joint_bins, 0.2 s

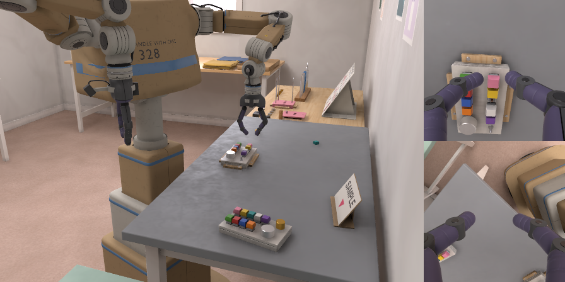R joints 126 52 -120 136 -74 13 17, 283 -319 1062, 0 0 -100, -88 47 0, 42, tips 0 -30 146, 0 29 146. L joints 89 40 -114 126 -70 -15 19, 277 261 920, 0 0 -100, 90 44 0, 24, tips 0 20 146, 0 -20 146. Torso joints 595. Base. Camera 1040 -880 1378, -60 72 -34, 77 64 -1

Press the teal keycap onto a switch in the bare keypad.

126 128 127 128 129 125 128 84 128 128 128 128 128 128 131 150 126 99 133 141 101 51 128 128 128 128 128 128 131 128 128 128
